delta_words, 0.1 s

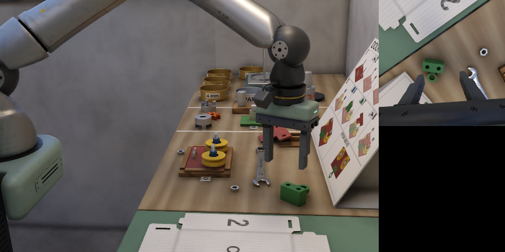R 176 371 862, 0 100 0, -81 0 59, 62. Camera 459, -1 32 95, 100 4 0

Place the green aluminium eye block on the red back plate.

R right 12 down 13 near 13 cw 13
